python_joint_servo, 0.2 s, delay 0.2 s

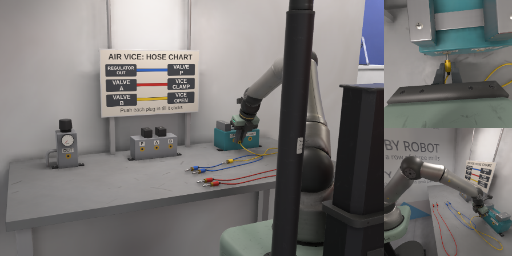R joints 35 43 25 80 -14 36 -10, 705 -200 55, 43 0 -90, 0 -100 0, 14. Torso joints 444. Base. Camera -667 639 438, 89 -40 -20, -41 -91 2
arm.servo_j([0.611, 0.747, 0.435, 1.403, -0.247, 0.625, -0.175])
arm.gripper.move(0.014)
torso.move(0.444)
base.move(0.000, 0.000, 0.000)

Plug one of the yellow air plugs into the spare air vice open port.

arm.servo_j([0.580, 0.793, 0.425, 1.318, -0.253, 0.651, -0.170])
arm.gripper.move(0.000)
